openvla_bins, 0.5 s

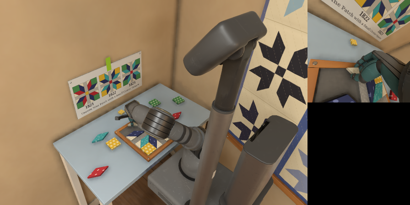R -115 109 1209, -2 78 62, -7 -62 78, 18, tips 13 22 105, 18 53 105, 3 54 105. Base. Camera 1691, 1 -78 -63

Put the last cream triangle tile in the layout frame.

128 129 128 128 128 128 90 127 124 128 128 135 128 128 135 128 128 128 128
